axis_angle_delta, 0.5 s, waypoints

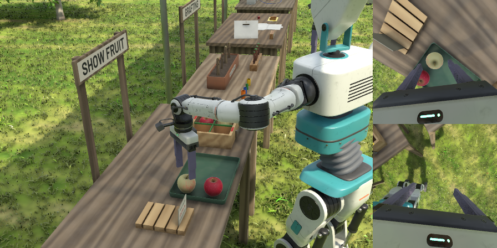R 377 -341 326, 0 0 -100, 0 -100 0, 128. L 225 574 98, -1 0 -100, 99 -11 -1, 86. Base. Camera -846 1275 926, 74 -50 -45, -57 -82 -4

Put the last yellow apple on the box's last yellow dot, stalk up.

left position: -0.2 0.1 -6.0; rotation: 0.86 0.49 0.10 0.1
